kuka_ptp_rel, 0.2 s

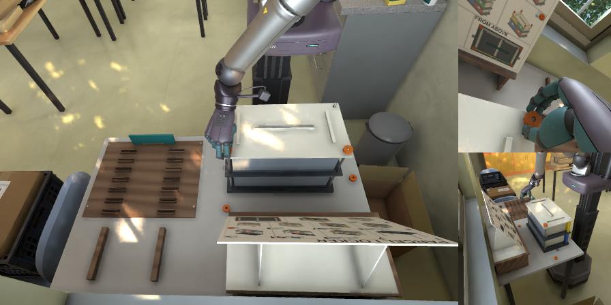R joints -7 60 -41 127 -38 -49 50, 419 -172 255, 0 0 -100, 96 -29 0, 19, tips 16 28 125, 24 62 125, 6 63 124, -10 43 56, -22 41 51. Torso joints 926. Base. Camera 890 -114 917, -57 -7 -82, -3 100 -6

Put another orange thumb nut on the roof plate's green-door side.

PTP_REL {A1 -8.41, A2 -0.25, A3 0.45, A4 -1.44, A5 18.62, A6 18.77, A7 10.39}
GRIP(4.7)
